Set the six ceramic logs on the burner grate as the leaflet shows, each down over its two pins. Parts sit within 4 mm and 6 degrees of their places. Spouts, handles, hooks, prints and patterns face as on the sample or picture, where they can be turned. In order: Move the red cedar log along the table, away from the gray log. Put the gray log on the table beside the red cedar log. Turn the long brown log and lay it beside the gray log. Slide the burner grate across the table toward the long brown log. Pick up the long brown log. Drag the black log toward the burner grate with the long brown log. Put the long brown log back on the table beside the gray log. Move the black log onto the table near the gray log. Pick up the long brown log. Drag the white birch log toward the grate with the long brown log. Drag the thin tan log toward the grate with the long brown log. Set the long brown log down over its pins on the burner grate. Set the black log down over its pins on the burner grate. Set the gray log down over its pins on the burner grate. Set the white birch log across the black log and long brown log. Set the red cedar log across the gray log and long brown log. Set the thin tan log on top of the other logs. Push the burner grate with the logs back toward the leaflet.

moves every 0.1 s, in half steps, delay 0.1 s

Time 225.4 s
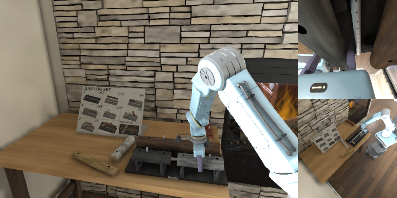C519 R553643438511599498520499598069e547531386

R501500503
R500500507
R500500507
hold
hold
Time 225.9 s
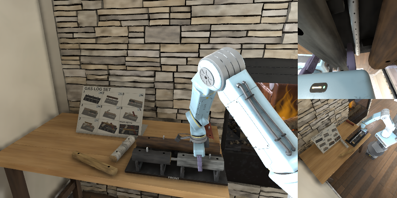C519 R553643439511599498520499598069e547532386

hold
R500486500
R500468500
R500442500500496500500
R496426502500490500495e533462466
R488430505501480503500
